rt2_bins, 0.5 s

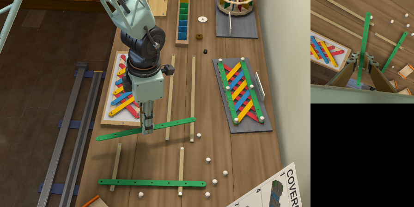R 455 457 92, 1 0 -100, 32 -95 0, 17. Camera 554 -378 1079, -6 68 -73, 100 8 0

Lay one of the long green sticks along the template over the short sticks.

0 117 184 130 127 129 204 234
